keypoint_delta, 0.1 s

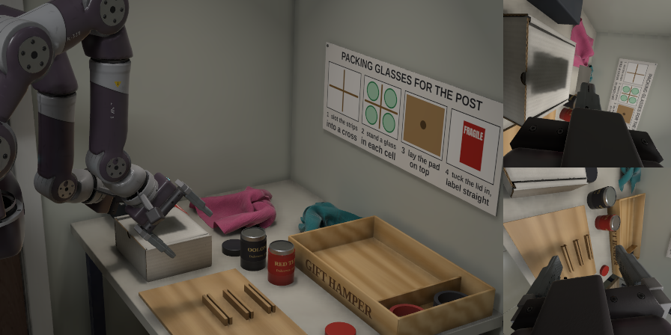R -119 676 1413, 57 75 34, 66 -66 36, 94. L -224 668 1586, 63 36 69, 34 -92 18, 0. Base. Camera 838, 0 36 93, 100 -1 0

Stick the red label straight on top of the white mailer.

R500500500 L501507501498504500501495501 B500500500
